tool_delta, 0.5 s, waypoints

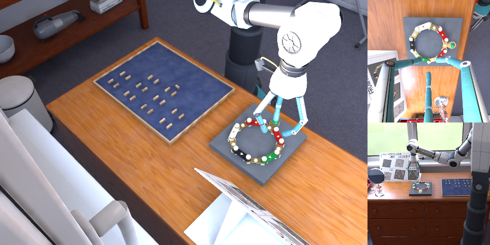R 226 702 551, 0 100 0, 96 0 28, 45, tips 0 -29 200, 25 14 200, -25 14 200. Base. Camera 837, -2 78 63, 100 3 0

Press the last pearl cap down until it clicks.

done
